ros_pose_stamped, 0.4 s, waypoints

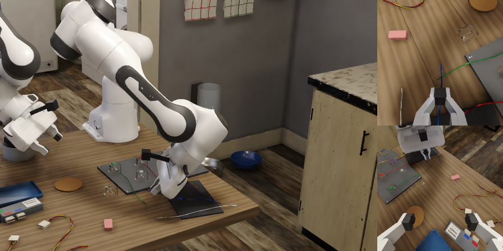R 345 -66 1072, 61 47 -64, 62 -79 1, 80. L 528 161 933, -35 -54 -76, -83 55 -1, 0. Camera 1770 -832 1823, -68 61 -40, 65 76 4
right_pose: {position: {x: 0.3447, y: -0.0656, z: 1.0721}, orientation: {x: -0.856, y: -0.296, z: -0.401, w: 0.135}}
right_gripper: {position: 0.0800}
left_pose: {position: {x: 0.5279, y: 0.1609, z: 0.9332}, orientation: {x: 0.441, y: -0.828, z: 0.166, w: 0.303}}
left_gripper: {position: 0.0000}

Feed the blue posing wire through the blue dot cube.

right_pose: {position: {x: 0.3448, y: -0.0656, z: 1.0721}, orientation: {x: -0.856, y: -0.296, z: -0.401, w: 0.135}}
left_pose: {position: {x: 0.5177, y: 0.2467, z: 0.9300}, orientation: {x: 0.311, y: -0.896, z: 0.105, w: 0.301}}
left_gripper: {position: 0.0019}
